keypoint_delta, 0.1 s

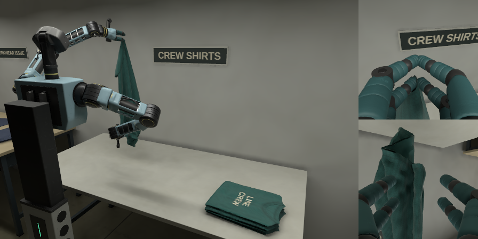R -392 575 1574, -11 35 93, -99 0 -11, 58, tips 19 -37 131, 19 37 131, -19 37 131, -19 -37 131. L -367 -16 1760, 61 21 76, 78 0 -62, 0, tips 19 4 131, 19 -4 133, -19 -7 133, -19 5 132. Base. Camera 865, 0 30 95, 100 2 0

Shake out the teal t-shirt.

R500500500504500501495500500t500500500i500500500m500500500r500500500 L500500500t500473482i500541466m500543465r500460467 B500500500
